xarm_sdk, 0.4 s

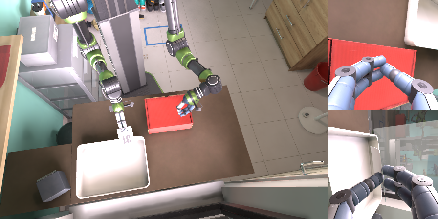R 514 -249 202, 92 -19 -35, 35 -8 93, 0, tips 0 -8 145, 12 6 147, -12 6 146. L 573 62 197, 13 -53 -84, -28 -83 48, 0, tips 0 3 144, 12 -5 147, -12 -6 146. Base. Camera 849 -227 1171, -32 21 -93, 47 88 3
right.set_servo_cartesian([514.1, -248.9, 201.9, 110.8, -0.3, 78.1])
right.set_gripper_position(0)
right.move_thumb(0.0, -7.8, 144.8)
right.move_index(11.5, 6.0, 146.8)
right.move_middle(-11.5, 6.2, 146.1)
left.set_servo_cartesian([573.3, 61.6, 196.7, 150.3, -15.0, -10.2])
left.set_gripper_position(0)
left.move_thumb(0.0, 3.4, 144.3)
left.move_index(11.5, -4.5, 146.5)
left.move_middle(-11.5, -5.7, 145.9)
base.move(0.0, 0.0, 0.0)

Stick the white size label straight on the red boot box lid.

right.set_servo_cartesian([503.2, -135.3, 202.2, 112.4, -0.2, 75.4])
right.move_thumb(0.0, -4.1, 143.0)
right.move_index(11.5, 2.4, 144.8)
right.move_middle(-11.5, 2.9, 144.7)
left.set_servo_cartesian([573.4, 61.5, 196.7, 150.3, -15.0, -10.3])
left.move_thumb(0.0, 2.8, 144.2)
left.move_index(11.5, -3.7, 145.7)
left.move_middle(-11.5, -5.9, 145.9)
